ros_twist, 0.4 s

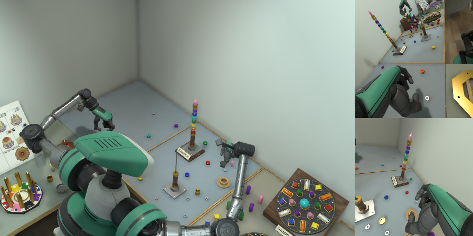R 609 -127 970, -22 24 -95, 74 67 0, 24, tips 17 20 106, 17 74 108, 6 44 74, -10 40 66, -21 40 59. L 381 467 865, -15 -12 -98, -61 79 0, 15, tips 17 -25 107, 18 -68 108, 7 -43 74, -10 -40 66, -22 -39 60. Base. Camera -414 -885 2257, 54 55 -64, 74 -68 4

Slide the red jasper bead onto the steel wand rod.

right_twist: {linear: {x: 0.070, y: 0.150, z: -0.135}, angular: {x: -0.01, y: 0.00, z: -0.21}}
right_gripper: {position: 0.025}
right_thumb: {thumb_x: 0.000, thumb_y: 0.000, thumb_z: 0.000}
right_index: {index_x: 0.000, index_y: 0.000, index_z: 0.000}
right_middle: {middle_x: 0.000, middle_y: 0.000, middle_z: 0.000}
right_ring: {ring_x: 0.000, ring_y: 0.000, ring_z: 0.000}
right_little: {little_x: 0.000, little_y: 0.000, little_z: 0.000}
left_twist: {linear: {x: -0.044, y: 0.010, z: -0.159}, angular: {x: 0.00, y: 0.00, z: -0.27}}
left_gripper: {position: 0.015}
left_thumb: {thumb_x: 0.000, thumb_y: 0.000, thumb_z: 0.000}
left_index: {index_x: 0.000, index_y: 0.000, index_z: 0.000}
left_middle: {middle_x: 0.000, middle_y: 0.000, middle_z: 0.000}
left_ring: {ring_x: 0.000, ring_y: 0.000, ring_z: 0.000}
left_little: {little_x: 0.000, little_y: 0.000, little_z: 0.000}
cmd_vel: {linear: {x: 0.000, y: 0.000}, angular: {z: 0.000}}
